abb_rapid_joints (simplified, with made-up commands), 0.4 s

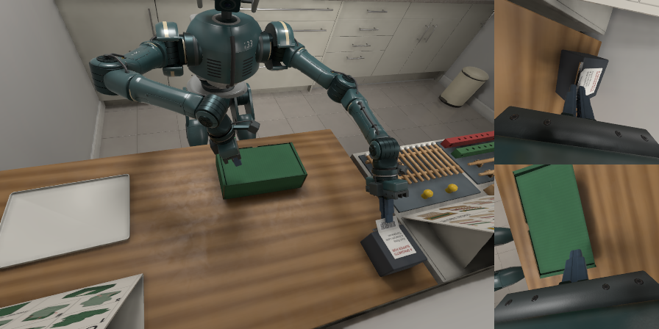R joints 105 31 -98 85 -66 73 -35, 517 -68 153, 3 36 -93, 100 -5 1, 0. L joints 84 31 -79 42 71 -47 -77, 771 338 96, 71 0 -70, 70 -1 71, 4. Torso joints 243. Base. Camera 957 -219 712, -59 25 -77, 27 96 10
T_ROB_R: MoveAbsJ [104.9,30.9,-97.7,85.2,-65.9,73.5,-35.1], v10, fine, tool0;
T_ROB_R: g_MoveTo 0.0;
T_ROB_L: MoveAbsJ [83.5,31.0,-79.1,41.8,71.0,-46.5,-76.5], v10, fine, tool0;
T_ROB_L: g_MoveTo 3.9;
Set_torso [243.0];
Set_base [0.0,0.0,0.0];

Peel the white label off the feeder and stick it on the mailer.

T_ROB_R: MoveAbsJ [104.9,30.9,-97.7,85.1,-65.9,73.5,-35.1], v10, fine, tool0;
T_ROB_R: g_MoveTo 0.2;
T_ROB_L: MoveAbsJ [86.0,29.0,-77.7,37.9,72.2,-48.8,-79.7], v80, fine, tool0;
T_ROB_L: g_MoveTo 0.0;
